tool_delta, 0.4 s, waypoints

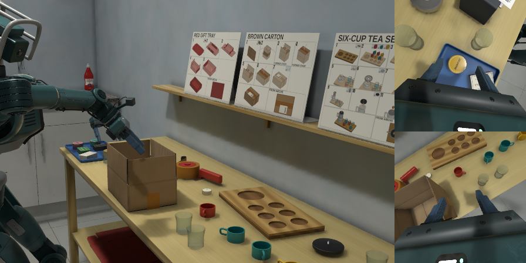R -182 365 1434, 66 74 10, 15 1 -99, 70. L -446 521 2213, 32 87 -38, -74 -2 -67, 77. Base. Camera 616, 0 21 98, 100 -1 0

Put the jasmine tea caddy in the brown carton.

R500500500 L477497566500499500500
